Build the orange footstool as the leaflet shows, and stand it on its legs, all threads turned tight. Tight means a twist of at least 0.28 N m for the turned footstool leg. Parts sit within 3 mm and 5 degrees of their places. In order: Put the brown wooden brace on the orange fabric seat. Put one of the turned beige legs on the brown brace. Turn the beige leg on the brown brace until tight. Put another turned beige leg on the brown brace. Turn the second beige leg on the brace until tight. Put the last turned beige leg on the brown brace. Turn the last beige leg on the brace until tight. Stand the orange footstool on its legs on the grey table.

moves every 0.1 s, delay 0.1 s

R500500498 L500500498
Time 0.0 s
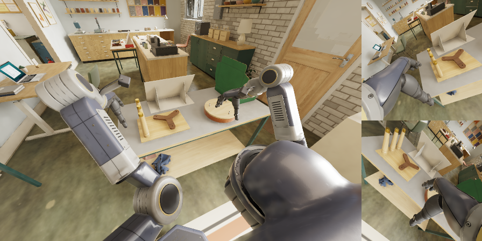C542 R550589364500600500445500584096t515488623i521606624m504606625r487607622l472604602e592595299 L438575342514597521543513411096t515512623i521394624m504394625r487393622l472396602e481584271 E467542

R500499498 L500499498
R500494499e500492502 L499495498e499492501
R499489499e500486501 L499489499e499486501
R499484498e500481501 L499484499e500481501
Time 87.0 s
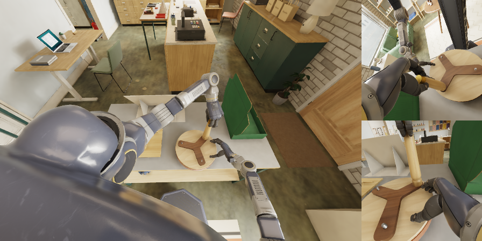C555 R544687325432570522516485597086t516497625i521598625m504599625r487598622l472599605e564630213 L535643347502600501470500596018t517471624i523439624m505437625r490457556l478458551e470602323 E532554

Rt491502499r498498501
L499501497t497485496i499505499m500508497
Rt491501499 L499501496499499501500t500498500i500500499m500502500
Rt491500499 L499502495499490502500t501501500i500498500m500499500
Rr497498500 L500502496500472501500t501502500i500496500m500498500
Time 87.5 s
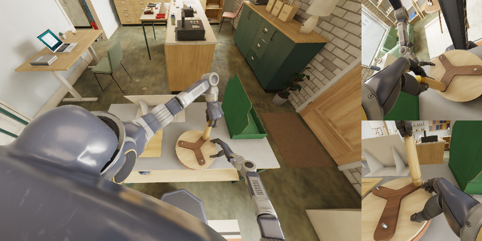C555 R544687325432570522516485597086t516497625i521598625m504599625r488599622l472599605e564630213 L535643347501600500467500595020t516473625i523440624m505436626r490457556l478458551e469603322 E532554

L500502498500457501500t501502499i500495500m500496499
Rr497499500 L499501499500450500500t500504499i500493500m500494499r500501501l500501501
L499501499500448500500t499512500i500485501m500486500r500502504l500500503
L499501498500447500500i500486501l500501504
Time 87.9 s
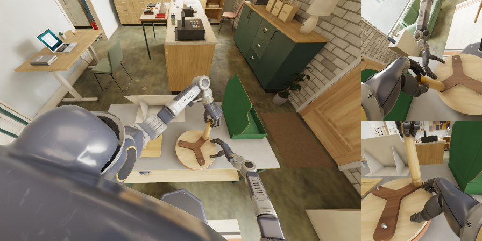C555 R544687325432570522516485597086t516497625i521598625m504599625r488598622l472599605e564630213 L535644346500600500416500554030t517477624i523433624m505431625r490458557l478459552e458617310 E532554

Rr497499500 L500496498500456499500t499508500m501492500r500501506l501503504
L500486498500477499500r500501505l501502504
Rr497499500 L493479498500492500500t499501500r500500504l501501504
Rt491499499 L477478497500493500500r500500502e494495508
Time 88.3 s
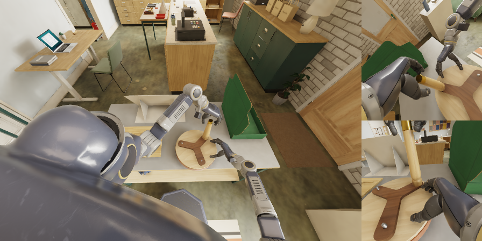C555 R544687325432570522516485598086t516498625i521598625m504599625r488599621l472599605e564630214 L535639346501600500400501505051t516487624i523421625m506420625r490460564l479461557e455622303 E532554

L462483494500489500500r500500502
L452491492500486501500l500500501
L448498492499485501500i501499500
L447500492499485500500
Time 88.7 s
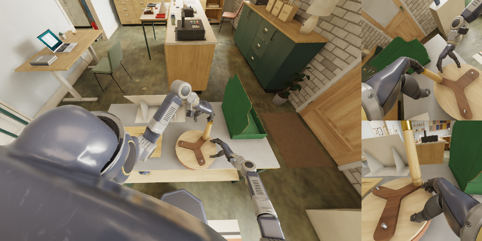C555 R544687325432570522516485598086t516497625i521598625m504599625r488599621l472599605e564630213 L518633344501600501401501486052t515487625i523421625m506420625r490460566l479461559e449628292 E532554

L447500492500485501500
L447500492499485501500
L447500493499485501500
Rt491499499 L447500493499485501500
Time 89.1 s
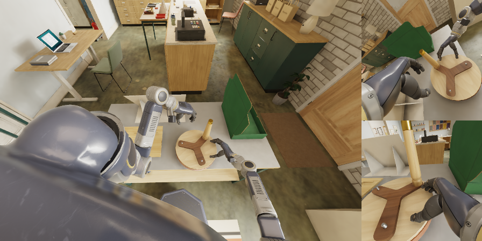C555 R544687325432570522516485598086t516497625i521598625m504599625r488599621l472599605e565630214 L495632342501600500407501463052t515487625i524420625m506420625r490460566l479461560e447632277 E532554

Rr497500501 L447501493499485501500
L447501492500486500500
L446502492500486500500
Rt491498499 L446503493499486501500
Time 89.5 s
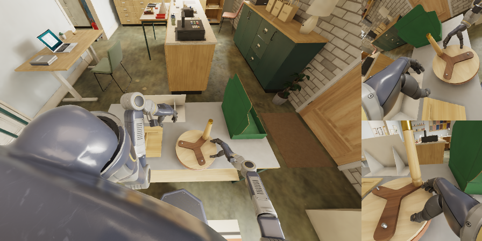C555 R544687325432570522516485597086t516498625i521598625m504599625r488599622l472599605e564630214 L471631339501600501418502442052t515487625i524420625m506420625r490460566l479461560e450633268 E532554

L446504494499486501500
L447505493499487501500
L447506493500488500500
L446507493500488500500
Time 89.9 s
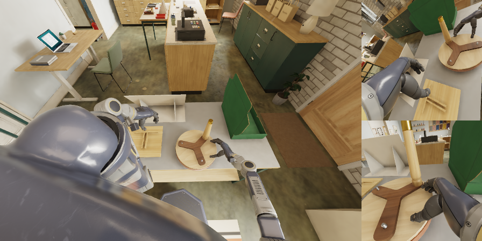C555 R545687325432570522516485597086t516498625i521598625m504599625r488599622l472599605e565630214 L448632336501600500432501426052t515487625i524420625m506420625r490460566l479461560e451633267 E532554

Rt490497499 L447508493499488501500
L448509493499489501500
L448509493500489500500
Rt490496498r497501500 L448509493500489500500
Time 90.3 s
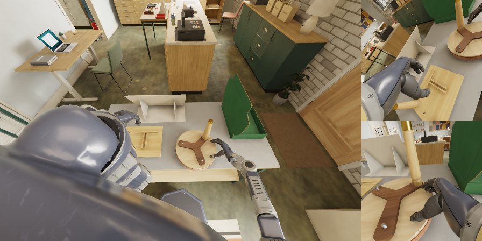C555 R545687325432570522516485597086t516498626i521598625m504599625r488598622l472599605e565630214 L425636333501600500447501415052t515487625i524420625m506420625r490460566l479461560e447633270 E532554

R499506493t490495497 L448509493500489501500
L448509493500489501500e481496507
Rt491494497r497501499 L449509492499489501500
L449508492499488501500
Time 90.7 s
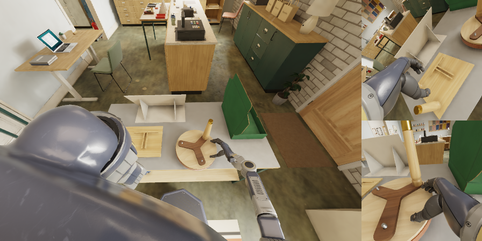C555 R545687325432570522516485597086t516497625i521598625m504599625r488599622l472599605e565630213 L401640330501600500462501407052t515487625i524420625m506420625r490460566l479461560e438631274 E532554

Rt491494498 L452509493500488501500
Rt491494498 L459511494500489501500
Rt491494498 L470513496500490501500
Rt490493498 L485514497500492501500
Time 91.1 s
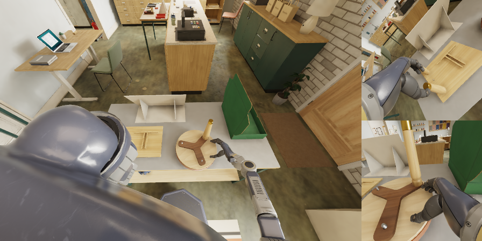C555 R545687325432570522516485597087t516497624i521598625m504599625r487599621l472599605e565630214 L382644328501600500479500402052t515487625i524420625m506420625r490460566l479461560e432629276 E532554

Rr497501501 L496513498500494500500e512503504
hold
Rt490492497 L501502499
hold
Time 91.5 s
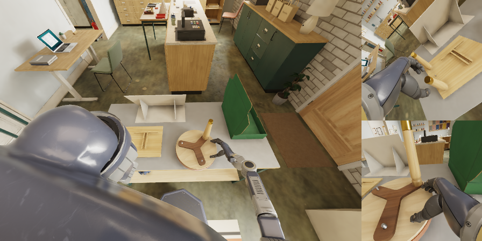C555 R545687325432570522517485597088t516495625i521598625m504599625r487599622l472599605e565630213 L379648328501600500486500401052t515487625i524420625m506420625r490460566l479461560e434629277 E532554

hold
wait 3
L502500499
Rr497502500
hold
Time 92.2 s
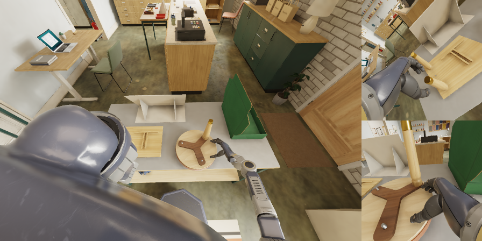C555 R545687325432570523517485597089t516495625i521598625m504599625r487599622l472599605e565630213 L380648328501600500486500401052t515487625i524420625m506420625r490460566l479461560e434629276 E532554

hold
L501509498t500494500i500506500m500506500
Rt491495497r498501500 L502518498t500488500i500512500m500512500
L502520499t500488500i500512500m500512500
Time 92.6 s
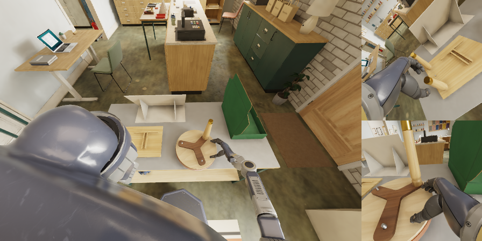C555 R545687325432570523517485597089t516495624i521598625m504599625r487599622l472599605e565630214 L380650328501600500486500401046t515484625i524423625m506423625r490460566l479461560e436630276 E532554

L501518499t500488500i500512500m500512500
Rt490495498 L501515499t500495500i500502500m500501500
L501511499t501490498i499505499m500505499r500500499l500500499
L500506499t502478492i498511496m499511495r500500497l500500498
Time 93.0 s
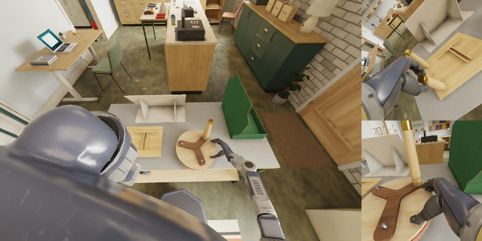C555 R545687325432570523517485597089t516494624i521598625m504599625r488600622l472599605e565630214 L380658328501600500486500401024t515472625i524434625m506433625r490460566l479461560e438631275 E532554

Rt490496498 L500503499t504467485i497518494m499518492l501500497
Rt489496498 Lt504466484i497518494m499518492r500500497
Li497518494r500500497l501499497
Lm500518492r500500497
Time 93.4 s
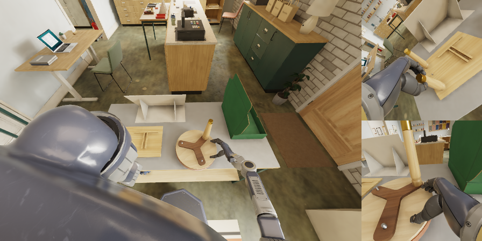C555 R545687325432570522517485597089t516495624i521598625m504599625r488600622l472599605e565630214 L380658328501600500486500401018t515469624i523436625m506435625r490460562l479461557e438631275 E532554

Rt489496498r497500500 Lr500500497l500500498
Lt503468485r500500497l500500498
Rt489497498 Lt503469486m499518493l500500498
Rt488497498
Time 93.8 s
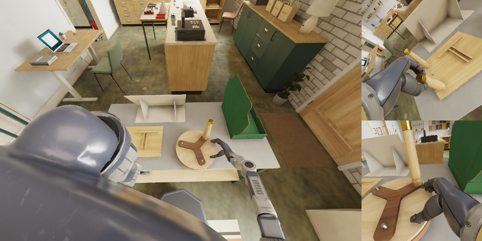C555 R545687325432570522517485597089t516495624i521598625m504599625r487600621l472599605e565630214 L380658328501600500486501401019t515469624i523436625m507435625r491460559l479460553e438631274 E532554

Rr498500500 Lt503470487i498516494m499517493r499499498l500499498
Lm499516493
Rr498499500 Lt502471488i498515495
Rt488497498 Lt502472488r500498499l500499499
L500501498t502472489m500515494
L500496498
L500488499
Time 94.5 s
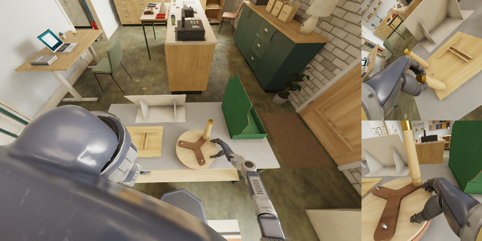C555 R545687325432570522517485598089t516495624i521598625m504599625r487600621l472599605e565630214 L380658328501600500486500401018t515469624i524436625m506435625r490458556l478459551e438631274 E532554

L499475499
Rt488498498r498499501 L501465499500501501500t502473489i498513495
L506457501500503500500t502474490m499514494
Rr498498501 L514456504500506500500
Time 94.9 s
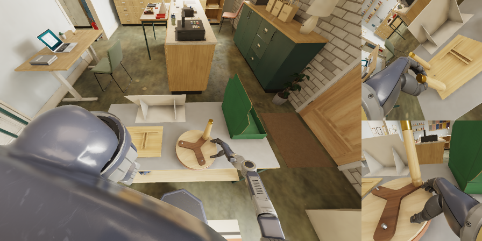C555 R545687325432570522517485598089t516495624i521598625m504599625r487600621l472599605e565630214 L381646328500600500485500401019t515470624i524437625m506435625r490457556l478458551e434629277 E532554

L530472510500507500500
L544489515500507499500t502473489m500515493
L550497517500507499500
L551499517500507500500
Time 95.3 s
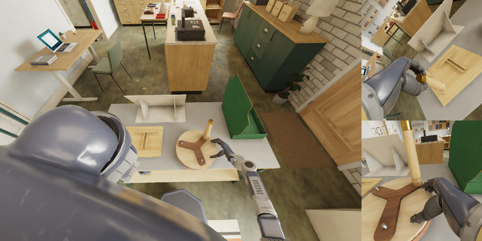C555 R545687325432570522517485597089t516495624i521598625m504599625r487600622l472599605e565630213 L396635334500600500475500403018t515470624i524437625m506435625r490457556l478458551e438630277 E532554

Rt488499498 L550499516500507500500t502472488i497514495
L550499516500507499500
L550499517500507499500
Rt488499499 L550500517500507500500
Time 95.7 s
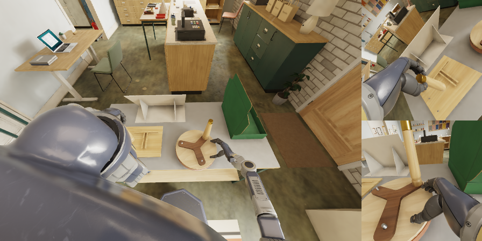C555 R545687325432570522517485597089t516494624i521598625m504599625r487600622l472599605e565630213 L418635342500600500464500407018t515470624i524437625m506435625r490457556l478458551e446632274 E532554

Rr498497500 L550500516500507500500
Rt488500499 L550499515501507499500t503471488m499516493
L550499512501507499500
L551499507500508500500i498515495
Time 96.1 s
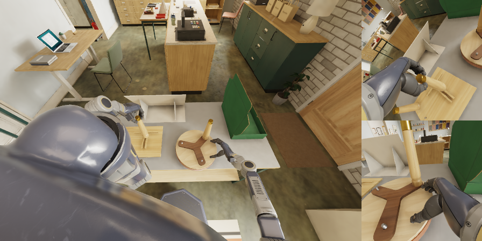C555 R545687325432570522517485598089t516495625i521598625m504599625r487599621l472599605e565630213 L441634349500600500454500411018t515470624i524437625m506435625r490457556l478458551e449633272 E532554

L552500500500508500500
L552500494501508499500
Rr498497501 L551500486501508499500
L549500479500508500500
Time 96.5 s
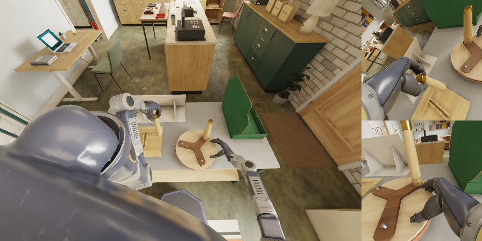C555 R545687325432570522516485598089t516495625i521598625m504599625r487600621l472599605e565630213 L464634349500600500444500417018t515470624i525437625m506435625r490457556l478458551e452633268 E532554

L546501473500507500500
L543501469500507499500t503472489i497513495
L542501467500508499500
Rr499496501 L542502467500508500500
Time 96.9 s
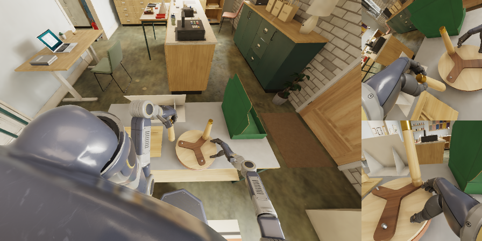C555 R544687325432570522517485598088t516495625i521598625m504599625r487600621l472599605e565630213 L485634337500600500435500424018t515470624i525437625m506435625r490457556l478458551e453633258 E532554

L542502467500507500500
L542502467500507499500
L541501467500508499500
L540502467500508500500
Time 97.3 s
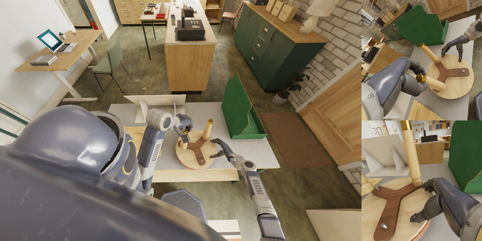C555 R544687325432570522517485598088t516495625i521598625m504599625r488600621l472599605e564630214 L504634323500600500426500432018t515470624i524437625m506435625r490457556l478458551e451632253 E532554

Rr498496501 L536502470500506500500
L531502475500505500500
L526502480500505499500
Rr498495501 L520502483500504499500
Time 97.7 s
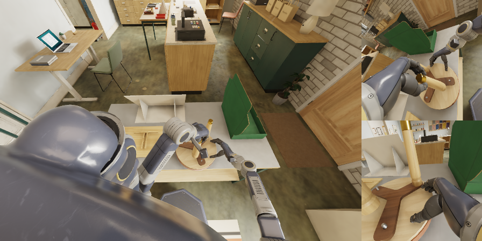C555 R544687325432570522517485597088t516495625i521598625m504599625r488600622l472599605e564630214 L519634311500600500420500439018t515470624i524437625m506435625r490457556l478458551e449633258 E532554

Rt488499498 L515503486500503500500
L511505490500503500500
L507508493500503500500
L503509496500503499500
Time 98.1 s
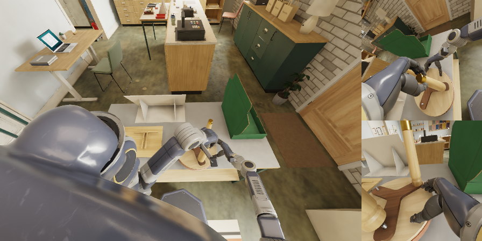C555 R544687325432570522517485597089t516495624i521598625m504599625r488600622l472599605e564630213 L526636306500600500418500443018t515470624i524437625m506435625r490457556l478458551e449633260 E532554

L500507497
hold
hold
Rt488500499
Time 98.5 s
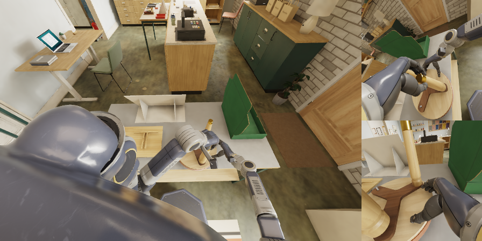C555 R544687325432570522517485597089t516495624i521598625m504599625r488600622l472599605e564630214 L526637306501600500417501445018t515470624i524437625m506435625r490457556l478458551e448633258 E532554

Rr498495501
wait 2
L499502498
Rt489500499 Lt504473489i497514495
Rr498494501
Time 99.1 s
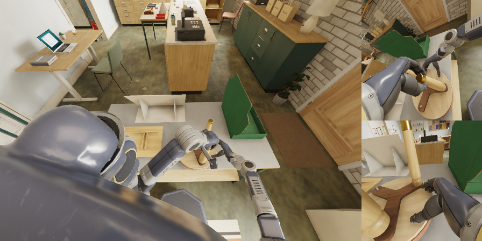C555 R544687325432570522517485597089t516495625i521598625m504599625r488599622l472599605e564630214 L526638306501600500417501445018t515470624i524437625m506435625r490457556l478458551e448633257 E532554

hold
L499502498
Ll502502503
hold
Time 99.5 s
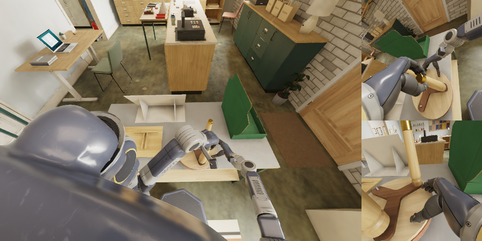C555 R544687325432570522517485597089t516495625i521598625m504599625r488599622l472599605e564630213 L526638306501600500417501445018t515470624i524437625m506436625r490457556l478459551e448633257 E532554

Rt489500498 Ll501502503
Ll501502502
hold
hold
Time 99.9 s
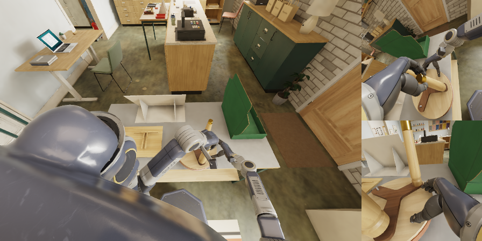C555 R544687325432570522517485597089t516495624i521598625m504599625r488599622l472599605e564630213 L526638306501600500417501445018t515470624i524437625m506436625r490457556l479462554e448633257 E532554

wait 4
L500502499
L500503500
L500504500
L500504499
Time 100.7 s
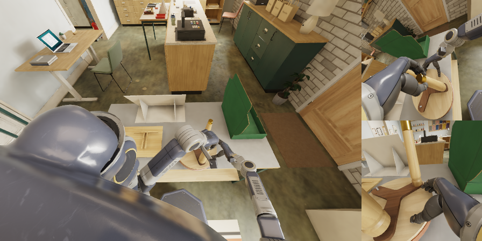C555 R544687325432570523517485597089t516494624i521598625m504599625r488599622l472599605e564630213 L526638306501600500417501445018t515470624i524437625m506436625r490457556l480462554e448633257 E532554

L500504499
Rt489501500 L499504499
L499504498
Rr498494501 L500505498
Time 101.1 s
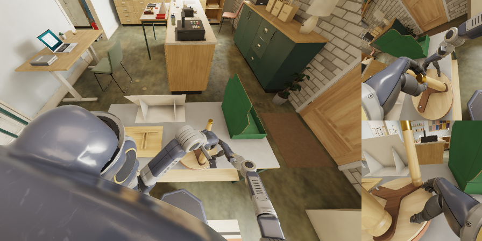C555 R544687325432570522517485597089t516495625i521598625m504599625r488599622l472599605e564630213 L526640306501600500417501445018t515470624i524437625m506436625r490457556l480462554e448632256 E532554

Rt489501499 L500505498
L499504498
Rt496502500i500498500m500499500r499498500 L499503498
Rt498506501i500496501m500498500r500499500
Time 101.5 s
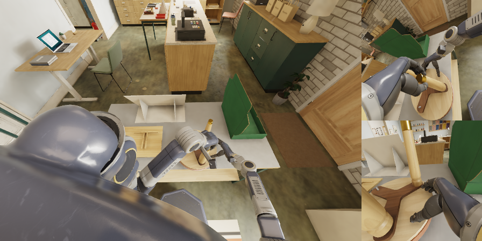C555 R544687325432570522517485597088t516495625i521598625m504599625r488599622l472599605e564630214 L526641306501600500417501445018t515470624i524437625m506436625r490457556l480462554e448632255 E532554

Rt498508501i500496501m500497500
Rt497506501i500498501m500499500r499499500
Rt497503500i500501500 L499501498500498500500
Rt496501500m500501500 L498502498500487500500
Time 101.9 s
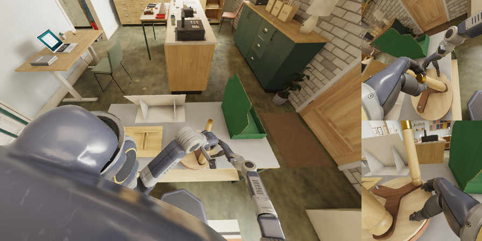C555 R545687325432570522516485598083t519497625i521595626m504596625r489601621l472599605e564630214 L526641306501600500417500444018t515470624i524437625m506436625r490457556l480462554e447632255 E532554

R497505495t496500500i500502499 L498503498500476500500
R497506495t496500500m500501500 L498504497500471500500
Rt496499500i500502500 L499503498500470500500
L499503498500470500500
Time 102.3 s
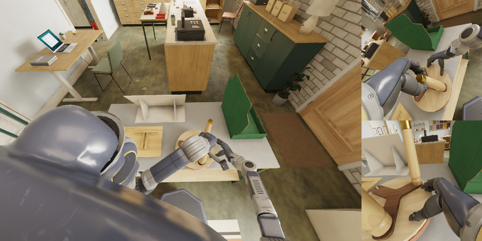C555 R545687325432570522516485598085t520497625i521597626m504597625r490600621l472599605e564630214 L526642306501600500447500415018t516470624i524437625m506436625r490457556l480462554e447633259 E532554

L498503499500474500500e517501546
Rt495503500i500498500m500499500 L498503499500491500500
Rt495508500i500495500m500498500 L497504499499511501500
Rt495512501i500494501m500497500 L498503497499530500500
